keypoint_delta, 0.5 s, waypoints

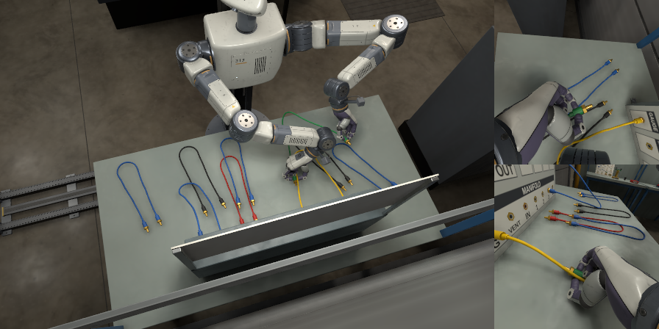R 231 1354 506, 3 89 -45, -100 0 -8, 7, tips 18 31 106, 18 64 107, 6 43 74, -10 40 66, -21 39 59. L 413 1232 627, -16 63 -76, -79 -55 -29, 4, tips 19 -33 107, 19 -57 109, 6 -46 62, -10 -43 56, -22 -42 51. Base. Camera 1350, 2 92 39, 100 -2 0

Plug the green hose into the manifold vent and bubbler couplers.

R500503499493500500507500502t502521488i505477487m500500497r500500497l500500497 L500500499504503502497498500t499492495i502513492m500500500r500500500l500500500 B500500500
